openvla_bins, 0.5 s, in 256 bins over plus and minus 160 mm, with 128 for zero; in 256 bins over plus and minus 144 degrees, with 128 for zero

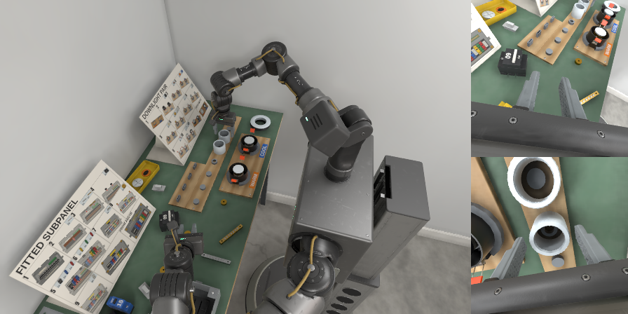R -55 -116 1416, 2 67 75, -96 -20 21, 72. L -154 231 955, -5 -26 96, 100 -6 3, 30. Base. Camera 1024, -2 -66 -75

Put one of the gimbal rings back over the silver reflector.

128 128 128 128 128 128 66 128 128 128 128 128 128 69 128 128 128
